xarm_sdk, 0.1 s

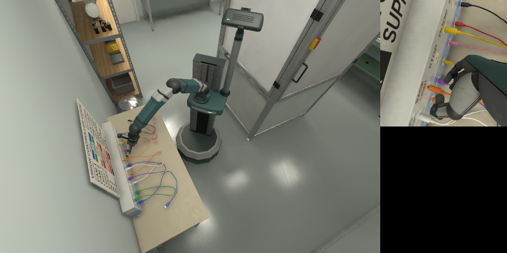R 717 -329 169, 84 6 -53, -46 -43 -78, 17, tips 17 25 107, 17 70 108, 6 43 74. Base. Camera 1023 222 1283, -51 -17 -84, -32 95 1
arm.set_servo_cartesian([716.8, -328.5, 168.6, -124.4, -19.6, -73.0])
arm.set_gripper_position(149)
arm.move_thumb(16.9, 24.6, 106.6)
arm.move_index(17.0, 69.5, 107.8)
arm.move_middle(5.9, 43.3, 74.3)
base.move(0.0, 0.0, 0.0)

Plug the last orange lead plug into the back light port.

arm.set_servo_cartesian([722.2, -321.9, 155.3, -122.6, -20.1, -74.6])
arm.set_gripper_position(84)
arm.move_thumb(17.8, 29.4, 106.6)
arm.move_index(17.9, 64.7, 107.8)
arm.move_middle(6.6, 43.4, 74.9)
base.move(0.1, 0.0, 0.0)
